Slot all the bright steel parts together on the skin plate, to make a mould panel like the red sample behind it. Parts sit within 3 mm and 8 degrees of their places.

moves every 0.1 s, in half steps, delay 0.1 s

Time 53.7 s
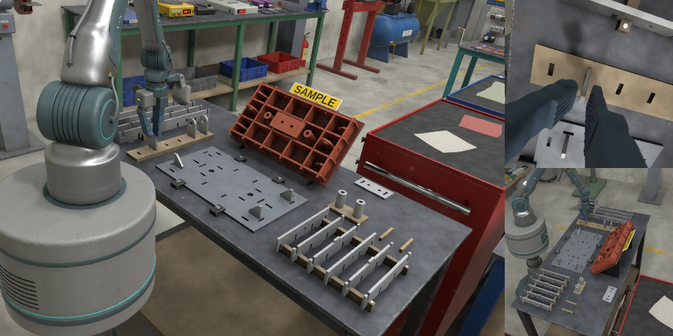C529 R437663570500600500569500573015e430520517

R502522498
R500536498
R498540496
R498536496
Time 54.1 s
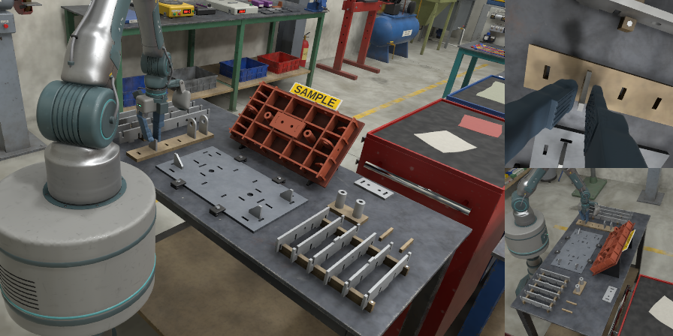C529 R437670570500600500569501573015e430524522

R500526496
R500514496
hold
hold
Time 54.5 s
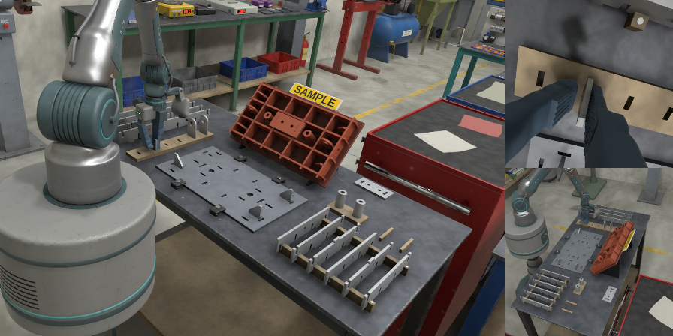C529 R437674570500600500569500573015e431527524

R500496498502500500485
hold
hold
hold
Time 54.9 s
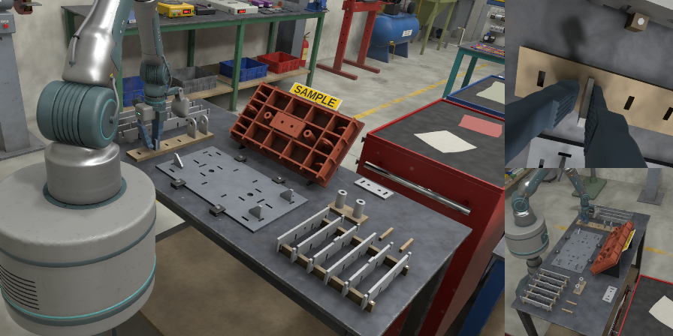C529 R437674570500600501569500573005e430526524

hold
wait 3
R502482498
R502462498
R504434498500496500500
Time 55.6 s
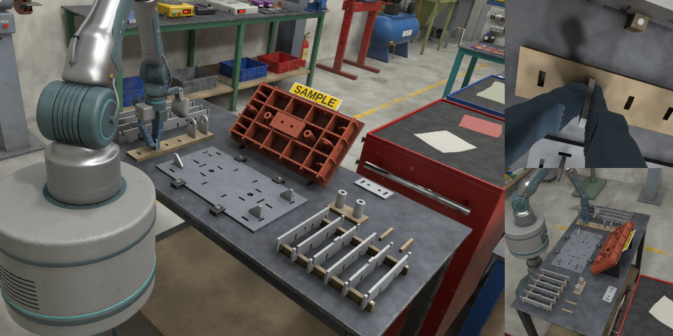C529 R437672570500600501569500573005e430524522

R508416496500488500500
R518416497500466500500
R528430499500444500500
R536454500498432500500
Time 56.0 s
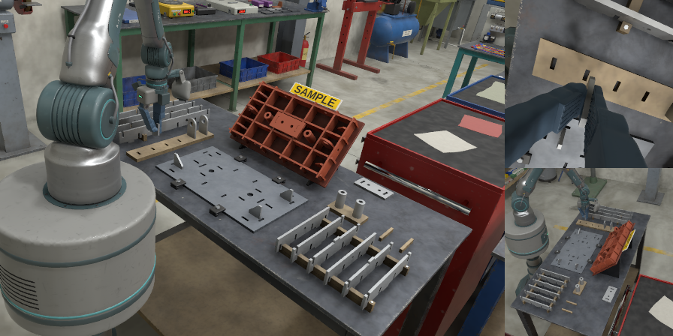C529 R439656570500600501555499584005e431516511

R538474500498426500500
R540490498500422500500
R540494498502422498500
R538498498502422498500
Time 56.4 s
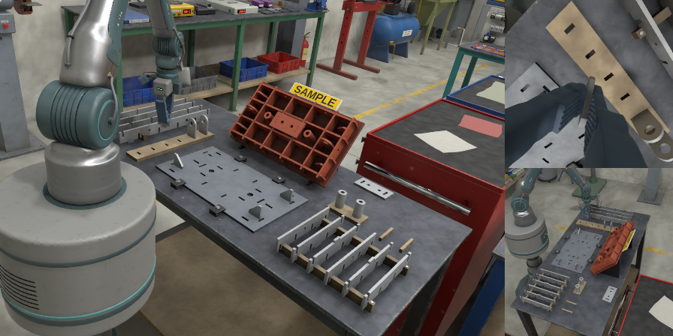C529 R447651570499600500503500600005e434515509

R538498498500422498500
R538498498500422500500
R540496498500422500500
R540496498500424500500
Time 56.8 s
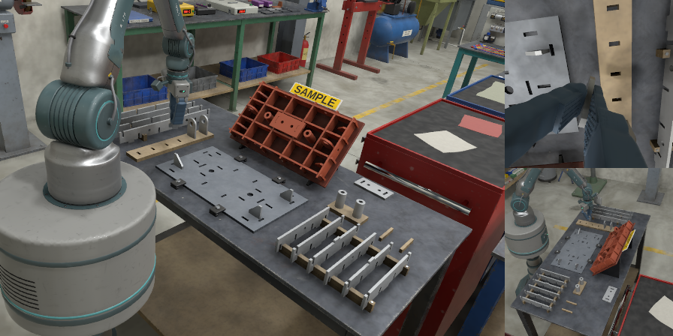C529 R456651570499600500448499585005e438516510

R538498498500424498500
R538498498500422498500
R538498498500422500500
R538498498500422500500
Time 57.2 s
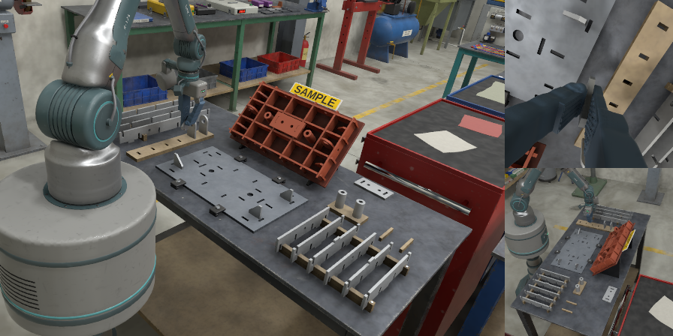C529 R464651570500600500410500543005e442517510

R538498498500422500500
R538496498500422498500
R538498500500422498500
R538504498500422498500
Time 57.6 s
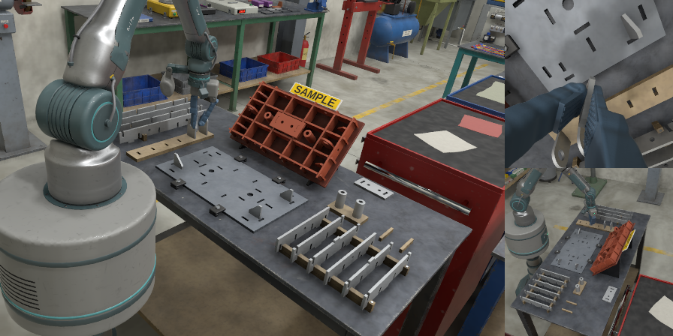C529 R472651571500600500401500487005e446518510

R538514498500424500500
R536536498500428500500
R530556499500438500500
R518568499500460498500
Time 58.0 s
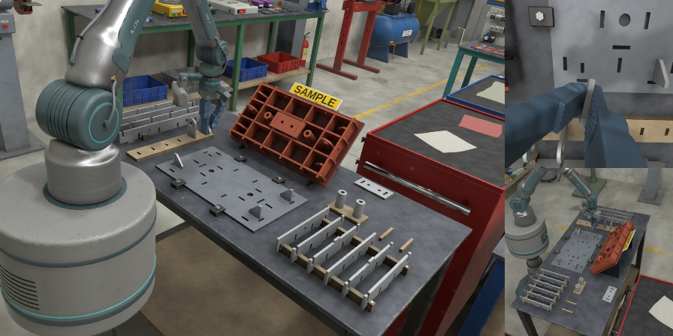C529 R480657571499600500422500437005e452524514

R508566498500480498500
R500552498
R498532498
R498514498
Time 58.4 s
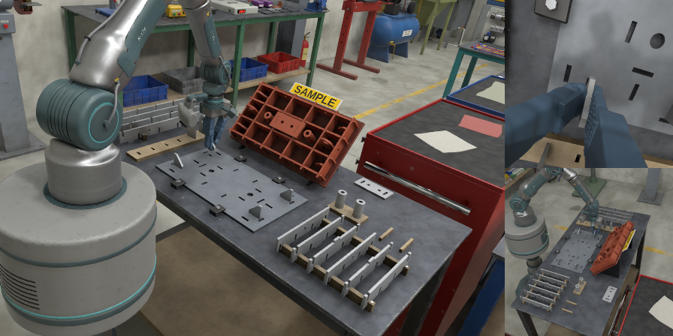C529 R482670571500600500431500427005e455530520

hold
hold
hold
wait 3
R498496498502498500500
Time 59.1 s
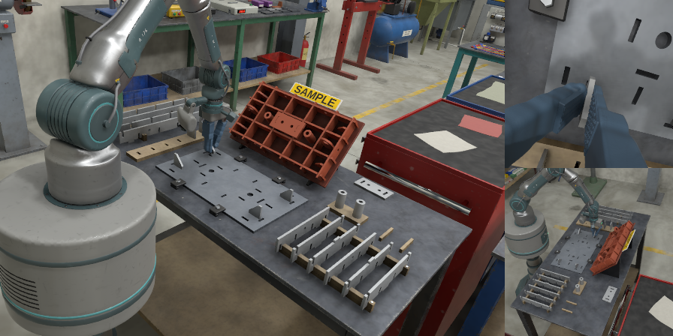C529 R482671571500600500431500427005e455531520

hold
hold
R500498500
hold
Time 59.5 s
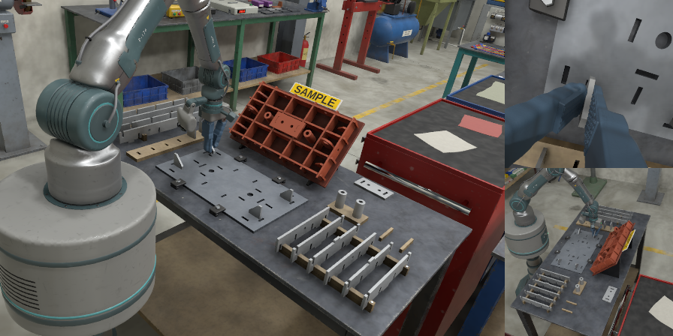C529 R482671571500600501432501427005e455531520

hold
R500498498498502500500
R500500498
R500504498
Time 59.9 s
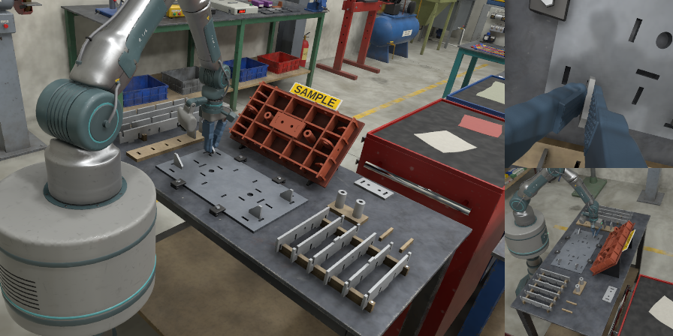C529 R482672571500600500431500427005e456531521

R500504498
R500504498
R500504498
R500506498
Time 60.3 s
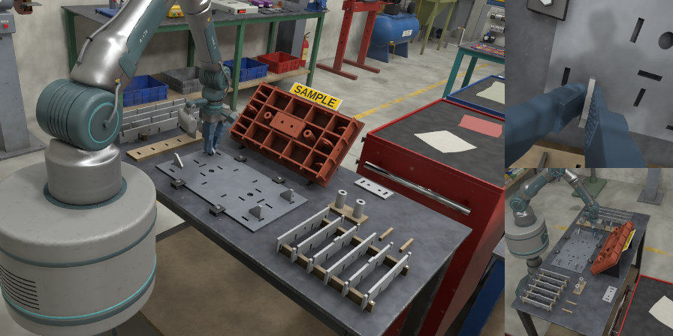C529 R482673571500600500431500427005e456532521

R500506498
R500510498
R500510498
hold
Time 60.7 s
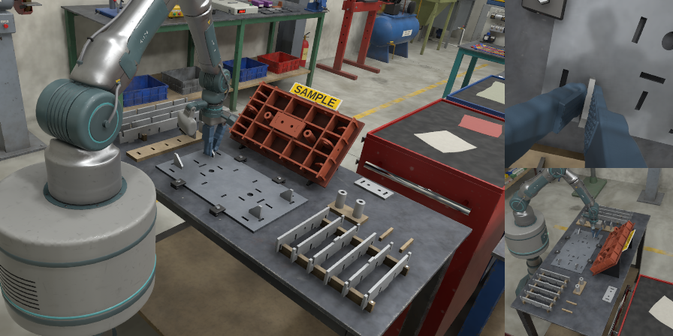C529 R482675571500600500431500427005e456533522

hold
R500504498500500502510
R500504498500500502509
R500504500500500500500
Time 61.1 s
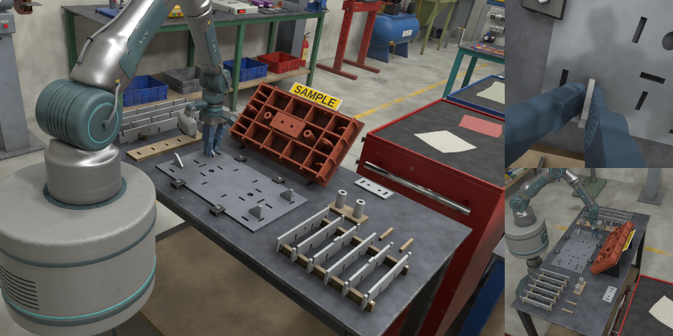C529 R482676571499600499431499427016e457534522

hold
hold
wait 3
R496490496
R494480494
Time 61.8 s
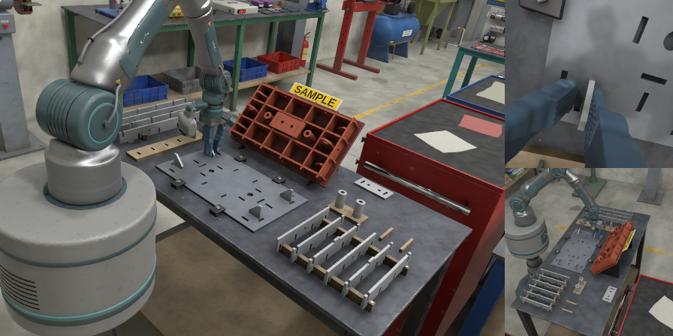C529 R482676571500600499431499427015e457533522

R496458494
R498436496
R498412500
R494398504500504500500
